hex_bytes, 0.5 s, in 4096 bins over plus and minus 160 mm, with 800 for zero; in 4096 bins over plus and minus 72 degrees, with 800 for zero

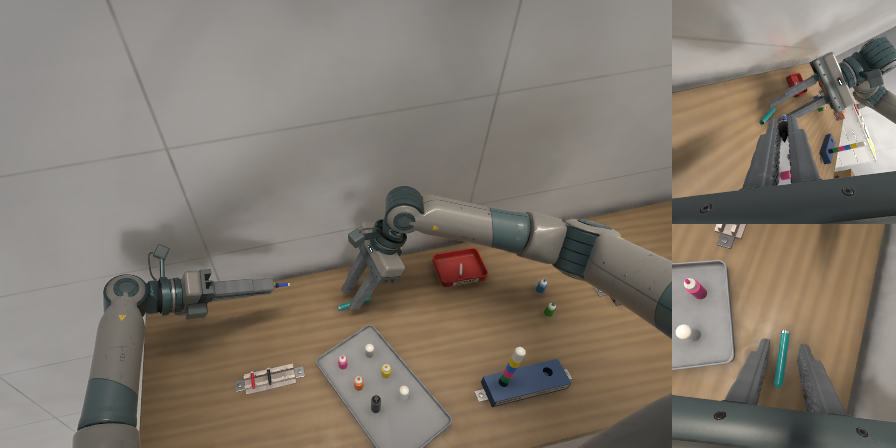R 0 887 569, -39 91 -14, -35 0 94, 36. L -173 791 533, 88 36 32, 43 -88 -21, 11. Base. Camera 928, -3 75 66, 100 4 0

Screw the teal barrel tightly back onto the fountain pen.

7967FD90E80D806806CB9800800800800800800FFF800800800
